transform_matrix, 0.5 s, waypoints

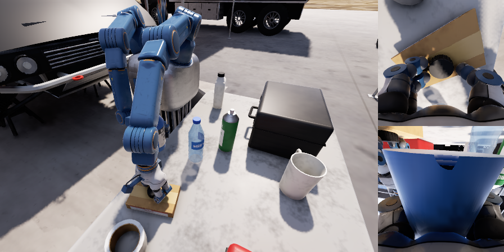R 433 284 868, 17 98 0, -98 17 0, 55, tips 0 -41 115, 15 35 117, -15 37 117. L 588 379 798, 0 0 -100, -10 -100 0, 45, tips 0 37 115, 16 -30 117, -16 -31 117. Camera 798 644 1302, -68 -41 -61, -51 86 0
right matrix: -0.001 -0.985 0.174 0.433 0.003 0.174 0.985 0.284 -1.000 0.002 0.002 0.868; gripper: 0.055; thumb: 0.000 -0.041 0.115; index: 0.015 0.035 0.117; middle: -0.015 0.037 0.117
left matrix: 0.995 -0.099 0.000 0.588 -0.099 -0.995 -0.002 0.379 0.000 0.002 -1.000 0.798; gripper: 0.045; thumb: 0.000 0.037 0.115; index: 0.016 -0.030 0.117; middle: -0.016 -0.031 0.117

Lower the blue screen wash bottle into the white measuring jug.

right matrix: -0.001 -0.985 0.174 0.432 0.000 0.174 0.985 0.284 -1.000 0.001 0.000 0.869; gripper: 0.040; thumb: 0.000 -0.022 0.110; index: 0.015 0.017 0.111; middle: -0.015 0.016 0.111
left matrix: 0.951 -0.246 0.185 0.551 -0.253 -0.967 0.012 0.382 0.176 -0.058 -0.983 0.882; gripper: 0.065; thumb: 0.000 0.045 0.116; index: 0.016 -0.044 0.117; middle: -0.015 -0.044 0.117
